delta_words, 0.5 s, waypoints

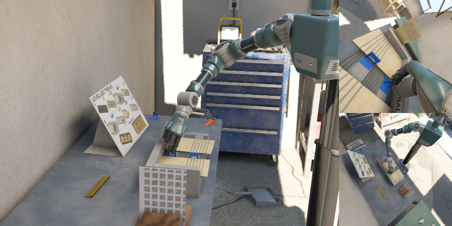R 18 709 1624, -33 94 -4, -15 -10 -98, 0, tips 15 39 124, 24 51 126, 6 52 125, -10 43 56, -22 42 51. Base. Camera 809, 0 32 95, 100 -1 0

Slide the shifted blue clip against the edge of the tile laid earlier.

R left 2 down 3 near 18 tipaway 0t502514494i498494498m500493497r500500500l501499501 B500500500
